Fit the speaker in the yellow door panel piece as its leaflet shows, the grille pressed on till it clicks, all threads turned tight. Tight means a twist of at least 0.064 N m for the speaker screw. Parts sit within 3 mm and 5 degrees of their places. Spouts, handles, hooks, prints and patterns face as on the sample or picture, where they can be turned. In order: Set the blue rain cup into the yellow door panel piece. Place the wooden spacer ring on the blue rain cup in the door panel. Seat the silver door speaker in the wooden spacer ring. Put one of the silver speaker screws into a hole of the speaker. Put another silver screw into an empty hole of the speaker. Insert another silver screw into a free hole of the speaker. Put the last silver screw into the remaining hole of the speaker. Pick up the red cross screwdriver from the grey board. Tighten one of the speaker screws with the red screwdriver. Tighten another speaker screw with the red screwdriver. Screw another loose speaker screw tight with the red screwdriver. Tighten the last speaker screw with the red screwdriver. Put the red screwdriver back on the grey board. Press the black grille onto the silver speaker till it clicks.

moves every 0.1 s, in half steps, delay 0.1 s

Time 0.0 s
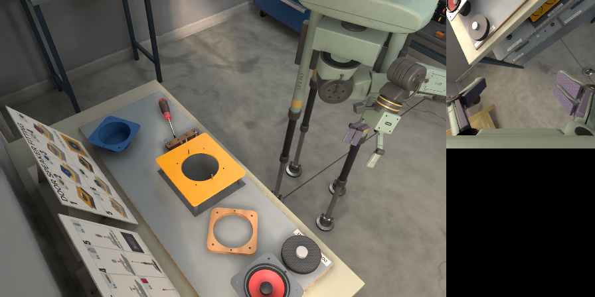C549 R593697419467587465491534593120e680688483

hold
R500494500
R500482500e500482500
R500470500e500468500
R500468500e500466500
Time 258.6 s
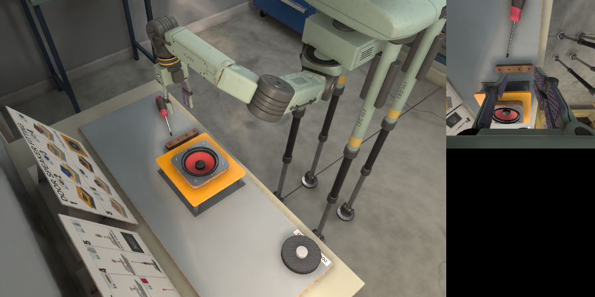C549 R465696468511598485581500559050e527651425

R570498410503472503500
R569496412504474501500
R572496409504472501500e599516459
R570496410502474501500
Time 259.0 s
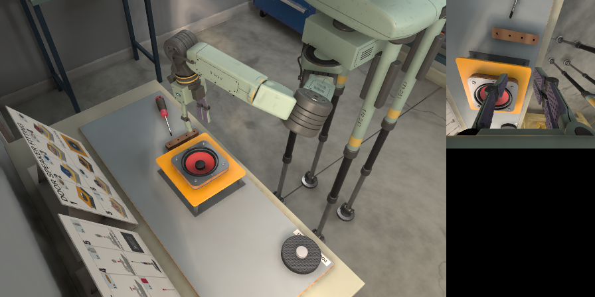C549 R479695449511599490567500574050e548652413

R570496410502474501500
R572496409502474501500
R572496409503472503500
R569496412502474504500e597498502
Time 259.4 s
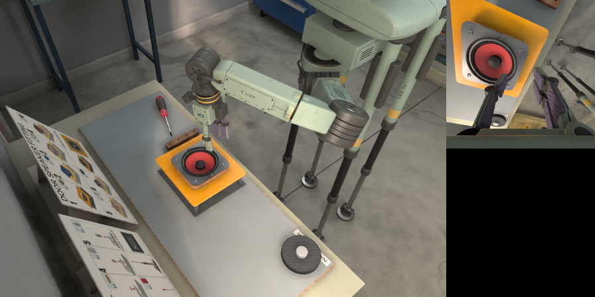C549 R494695430510599494552500585050e569655407

R570496410500474503500e597484513
R570496410500474503500e588490515
R568496410502474504500
R569496409500474503500
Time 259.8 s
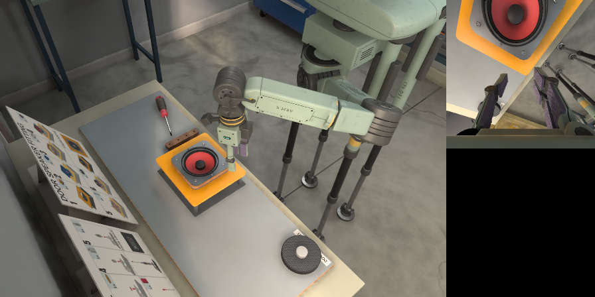C549 R508694411508600497535500594050e589654409

R569496412500474503500
R569496412500472503500
R569496412500472503500
R569496412500474503500e545492521
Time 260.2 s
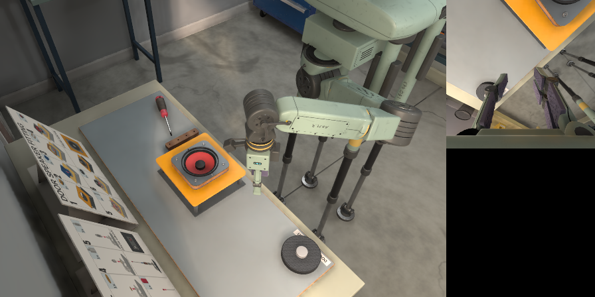C549 R522693392506600500516499599050e602657411

R570496410499474504500e541480526
R570496410499474504500e531486519
R568500410499474504500
R566506412497474503500
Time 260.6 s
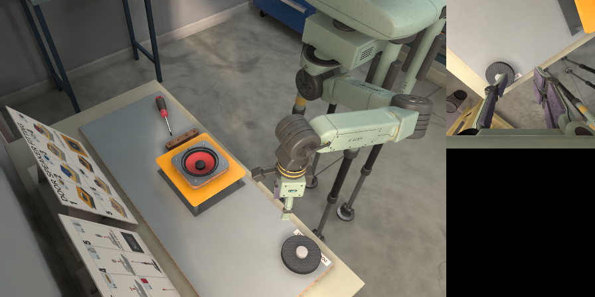C549 R537692373502600501497499600050e611656415

R557524425497478503500
R543544445497484503500
R525562466499490502500
R512566484
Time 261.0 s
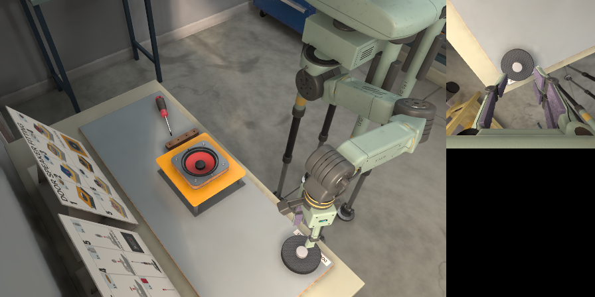C549 R548698358500600501482499598050e614659415

R504556495
R500540500
R500522500
hold
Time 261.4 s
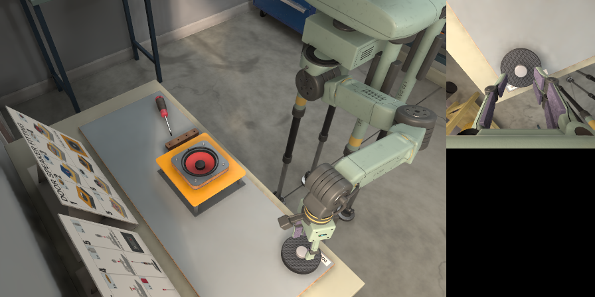C549 R549709357500600501481499598050e616665414

hold
hold
R499512502
R497524503
R497534503
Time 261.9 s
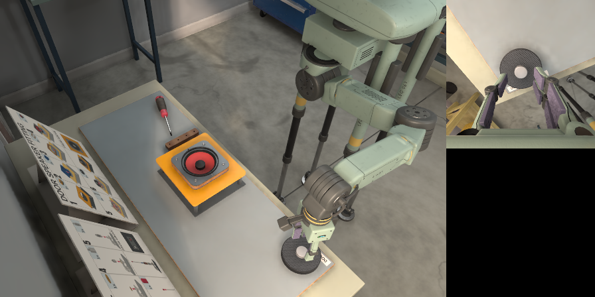C549 R549711357500600500481500598050e617666414

R499532502
R500528500
R500520500
R500512500
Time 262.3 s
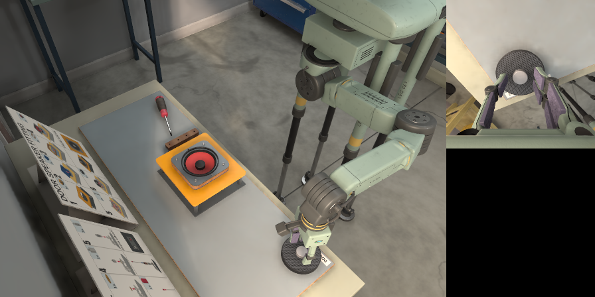C549 R548717358500600501481499598050e618669414

hold
hold
R500500500500500500474
hold
hold
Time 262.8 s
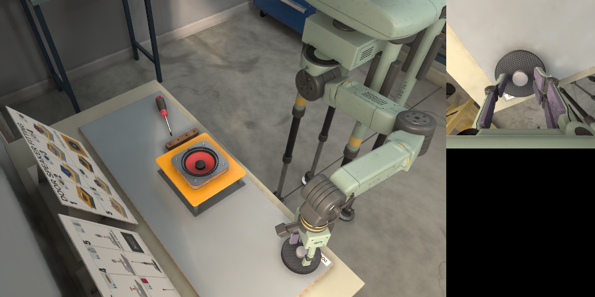C549 R548718358500600500481500598050e618670414

hold
hold
hold
hold
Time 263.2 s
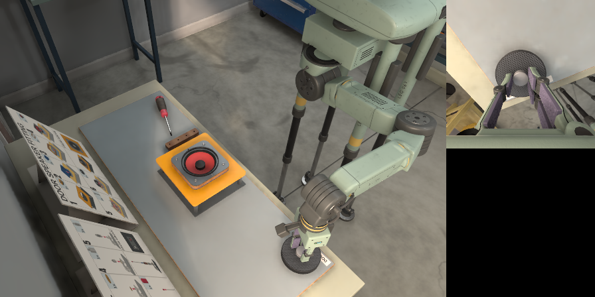C549 R548718358500600500481500598028e618670414

hold
R500500500500500500496
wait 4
R499486502
R495468503
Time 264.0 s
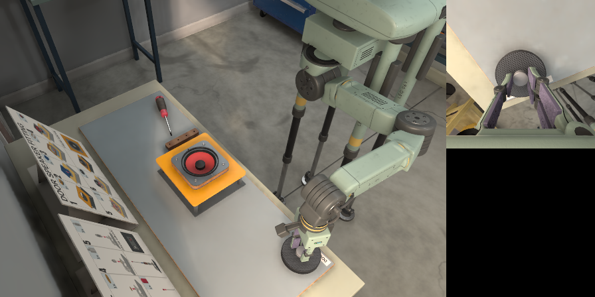C549 R548718358500600501481499598028e618670414

R479450518
R459440538500498500500
R436448558500496500500
R424460569500496500500
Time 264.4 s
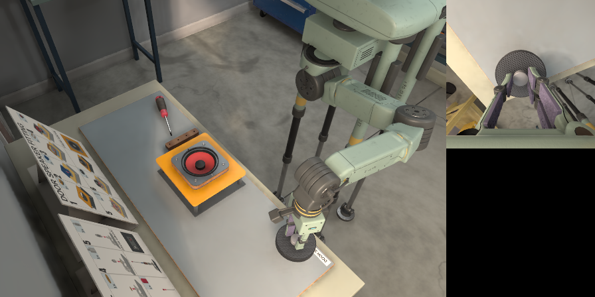C549 R542707363500600500480500598028e616665414

R417470574501496498500
R414468577503496500500
R417470576502496501500
R419470575502496501500
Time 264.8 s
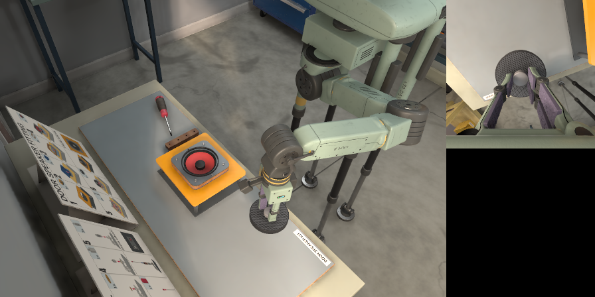C549 R525700379501600500478500597028e608658412

R416470575500496500500
R416470575500496500500
R417470576500496500500
R417468576502496501500
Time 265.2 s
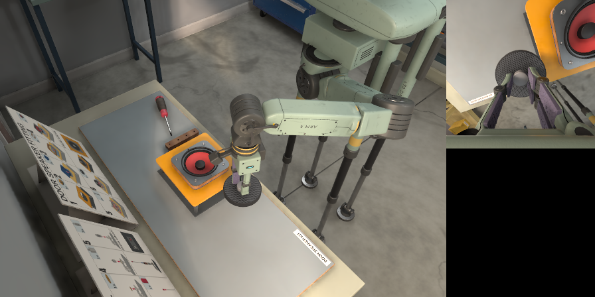C549 R508694395501600500475500597028e597652411

R417468574502496501500
R417470574502496501500e420498491
R420474573500496500500e417504491
R425482567500496500500
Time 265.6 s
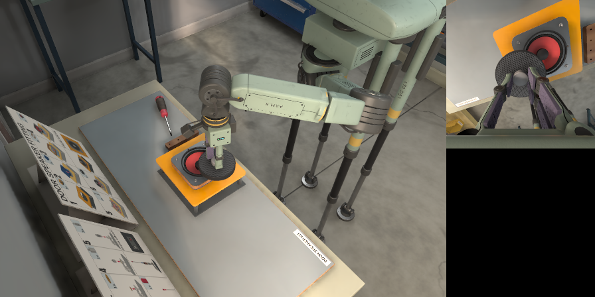C549 R491688411500600501472499596028e581647411

R445508550
R467536529500498503500
R485548511
R496538505
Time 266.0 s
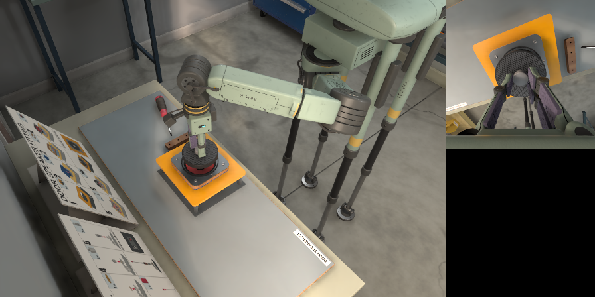C549 R481691420500600500470500595028e569648411

R502522501500500500500
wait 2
R500500500
R500500500500500500490
R500502500
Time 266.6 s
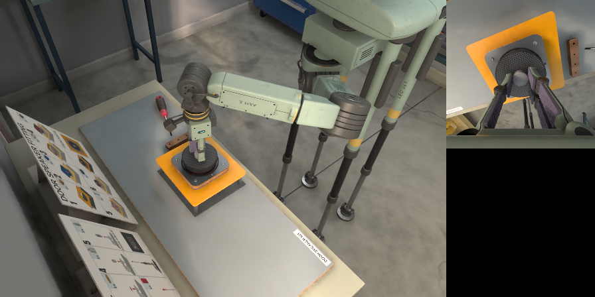C549 R481695421500600500470500595028e569650410

R500506500
R500508500
R500510500
R500510500
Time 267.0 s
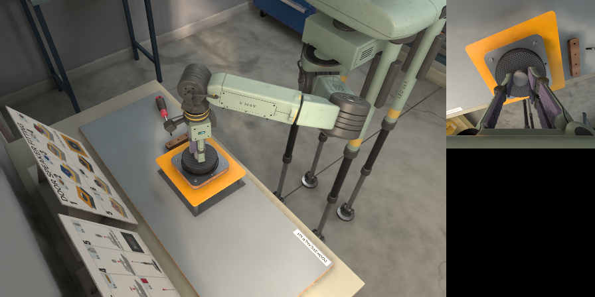C549 R481696421500600500470500595027e570650409

R500510500
R500510500
R500510500
hold
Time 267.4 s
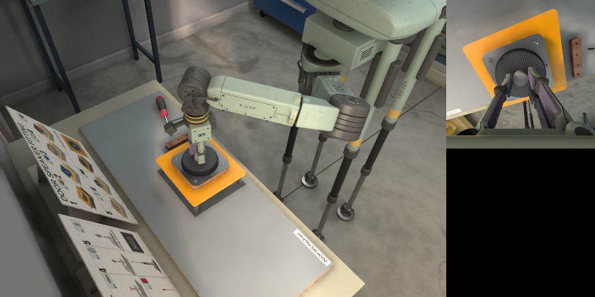C549 R481698421500600500470500595027e570651409

hold
hold
R500502500
R500500500
R500498500
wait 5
R500496500
hold
hold
R500500500
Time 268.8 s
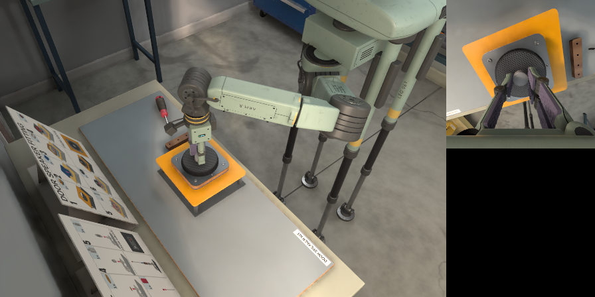C549 R481698421500600500470500595027e570651409

hold
hold
hold
R500500500500500500521
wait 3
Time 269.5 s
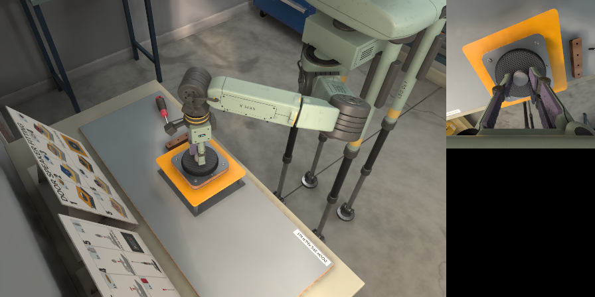C549 R481698421500600500470500595035e570651409

hold
hold
hold
hold
R500484500
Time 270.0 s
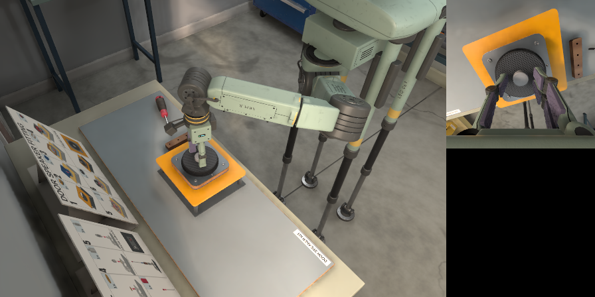C549 R481698421500600500470500595048e570651409

R502466501
R509450508498500506500e514488505
R520440517494500516500e532506496
R531438525490500526500e562510496
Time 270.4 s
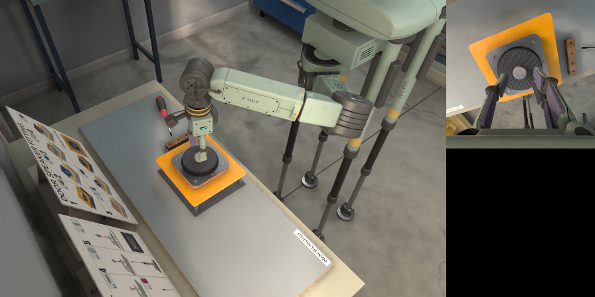C549 R482691422497600499470500595048e571649410

R542440531490500533500
R545444534490500533500
R540448533491500532500
R529464525493500523500
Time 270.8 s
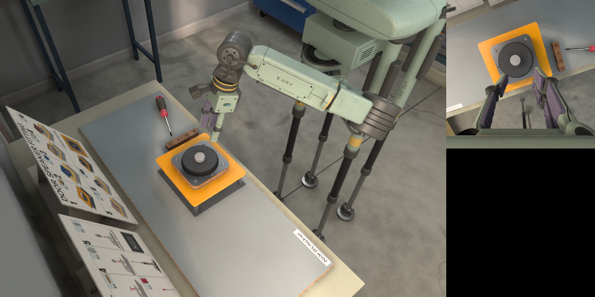C549 R491678428474596492470500595048e586650410

R518478516495500514500
R508490507499500507500
R502496501
hold
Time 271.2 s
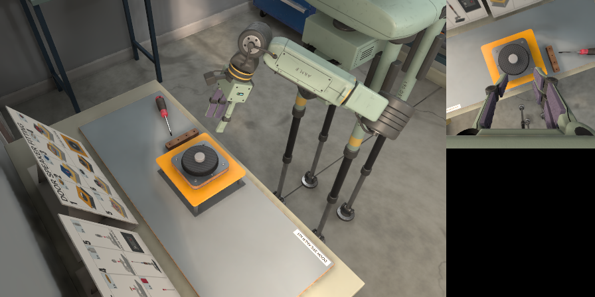C549 R494674431464593489470500595048e595651411

hold
hold
hold
hold
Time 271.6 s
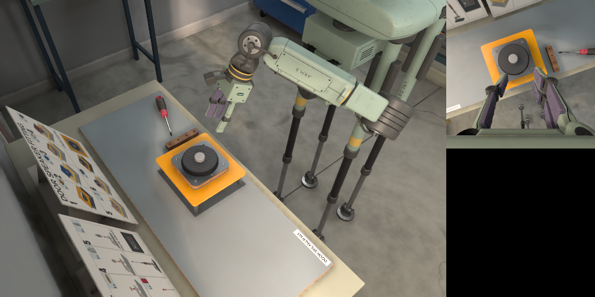C549 R494674431464593489470500595048e595652411

hold
hold
hold
hold
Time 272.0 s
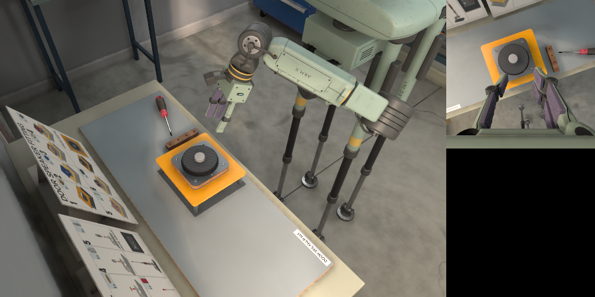C549 R494674431464593489470500595048e595652411

done
